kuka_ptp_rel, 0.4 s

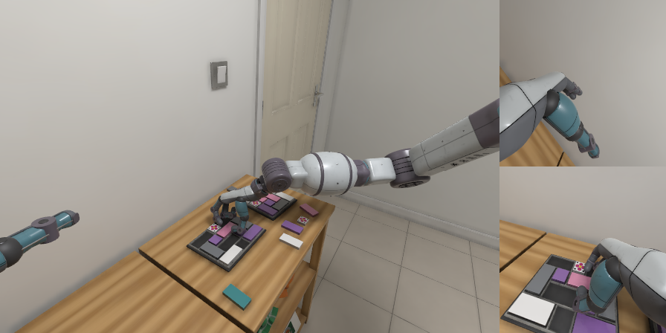R joints 34 40 -31 99 27 -54 59, 724 -235 24, 12 38 -92, 96 -28 0, 24, tips 24 27 134, 25 87 136, 9 55 79. L joints 39 22 2 102 63 -50 58, 814 227 383, 36 -93 -9, -93 -37 8, 119, tips 21 13 152, 30 -130 154, 6 -130 154. Torso joints 525. Camera 455 361 596, 27 -85 -46, -95 -31 2

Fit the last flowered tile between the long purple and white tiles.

R: PTP_REL {A1 -5.57, A2 5.57, A3 3.36, A4 6.60, A5 2.51, A6 1.41, A7 2.33}
R: GRIP(26.7)
R: SET_thumb({thumb_x -0.1, thumb_y 1.2, thumb_z -1.0})
R: SET_index({index_x -0.5, index_y 1.0, index_z 0.0})
R: SET_middle({middle_x 0.0, middle_y 0.0, middle_z 9.1})
L: PTP_REL {A1 -0.05, A2 -0.01, A3 -0.01, A4 0.07, A5 -0.05, A6 0.00, A7 0.04}
